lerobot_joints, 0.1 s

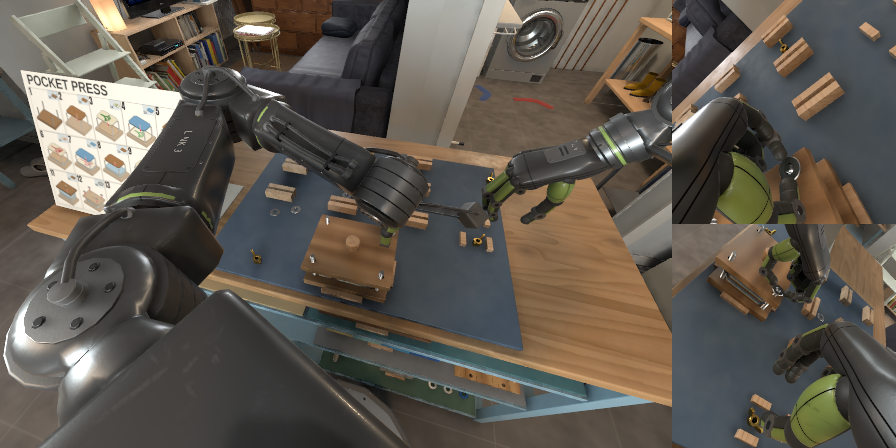R joints 88 17 -73 67 114 -87 -61, 503 -7 148, 1 -1 -100, -38 93 -1, 37, tips 16 21 124, 23 73 126, 6 72 125, -10 41 66, -22 39 59. L joints 94 44 -94 136 57 -104 111, 394 161 83, 0 3 -100, -93 -37 -1, 10, tips 17 -26 107, 19 -59 108, 6 -45 64, -10 -41 58, -21 -41 52. Torso joints 320. Base. Head 38 50. Camera 84 48 483, 50 39 -77, 61 -79 0
{"right_j1.pos": 88.3, "right_j2.pos": 17.4, "right_j3.pos": -72.9, "right_j4.pos": 66.9, "right_j5.pos": 114.0, "right_j6.pos": -86.9, "right_j7.pos": -60.9, "right_grip.pos": 38, "right_thumb_x.pos": 15.5, "right_thumb_y.pos": 20.9, "right_thumb_z.pos": 124.3, "right_index_x.pos": 23.3, "right_index_y.pos": 72.6, "right_index_z.pos": 125.7, "right_middle_x.pos": 5.9, "right_middle_y.pos": 72.3, "right_middle_z.pos": 125.0, "right_ring_x.pos": -9.9, "right_ring_y.pos": 40.7, "right_ring_z.pos": 66.3, "right_little_x.pos": -21.6, "right_little_y.pos": 39.2, "right_little_z.pos": 59.5, "left_j1.pos": 93.9, "left_j2.pos": 43.5, "left_j3.pos": -93.8, "left_j4.pos": 136.3, "left_j5.pos": 57.1, "left_j6.pos": -103.5, "left_j7.pos": 110.8, "left_grip.pos": 11, "left_thumb_x.pos": 17.1, "left_thumb_y.pos": -26.4, "left_thumb_z.pos": 106.7, "left_index_x.pos": 18.6, "left_index_y.pos": -59.0, "left_index_z.pos": 108.5, "left_middle_x.pos": 6.3, "left_middle_y.pos": -44.6, "left_middle_z.pos": 64.3, "left_ring_x.pos": -10.4, "left_ring_y.pos": -41.5, "left_ring_z.pos": 57.7, "left_little_x.pos": -21.5, "left_little_y.pos": -40.9, "left_little_z.pos": 51.9, "t1.pos": 319.7, "forward.pos": 0.0, "left.pos": 0.0, "turn_left.pos": 0.0, "pan.pos": 37.6, "tilt.pos": 50.3}

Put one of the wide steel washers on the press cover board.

{"right_j1.pos": 88.3, "right_j2.pos": 17.4, "right_j3.pos": -72.9, "right_j4.pos": 66.9, "right_j5.pos": 114.0, "right_j6.pos": -86.9, "right_j7.pos": -60.9, "right_grip.pos": 38, "right_thumb_x.pos": 15.6, "right_thumb_y.pos": 21.1, "right_thumb_z.pos": 124.3, "right_index_x.pos": 23.3, "right_index_y.pos": 72.5, "right_index_z.pos": 125.7, "right_middle_x.pos": 5.9, "right_middle_y.pos": 72.3, "right_middle_z.pos": 125.0, "right_ring_x.pos": -9.9, "right_ring_y.pos": 40.7, "right_ring_z.pos": 66.4, "right_little_x.pos": -21.4, "right_little_y.pos": 39.2, "right_little_z.pos": 59.5, "left_j1.pos": 93.7, "left_j2.pos": 43.5, "left_j3.pos": -94.0, "left_j4.pos": 136.2, "left_j5.pos": 56.8, "left_j6.pos": -103.4, "left_j7.pos": 110.8, "left_grip.pos": 0, "left_thumb_x.pos": 16.9, "left_thumb_y.pos": -27.9, "left_thumb_z.pos": 105.0, "left_index_x.pos": 19.4, "left_index_y.pos": -53.6, "left_index_z.pos": 105.9, "left_middle_x.pos": 6.4, "left_middle_y.pos": -44.7, "left_middle_z.pos": 64.3, "left_ring_x.pos": -10.6, "left_ring_y.pos": -41.7, "left_ring_z.pos": 57.6, "left_little_x.pos": -20.8, "left_little_y.pos": -41.0, "left_little_z.pos": 52.4, "t1.pos": 319.7, "forward.pos": 0.1, "left.pos": -0.1, "turn_left.pos": 0.0, "pan.pos": 37.6, "tilt.pos": 50.3}
